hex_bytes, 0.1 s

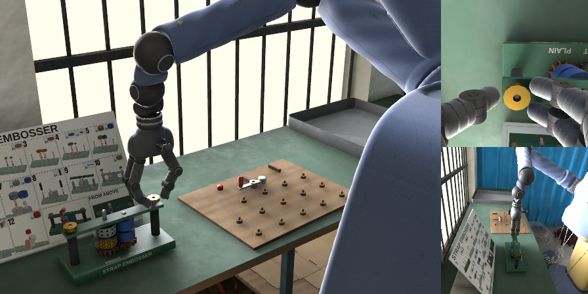R -162 626 1160, 1 100 0, -84 0 -54, 31, tips 0 -28 177, 15 26 178, -15 26 178. Camera 1581, 0 40 92, 100 0 0

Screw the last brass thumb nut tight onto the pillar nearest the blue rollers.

7F87FE8038017F35ABCC2800800800800800800800800800
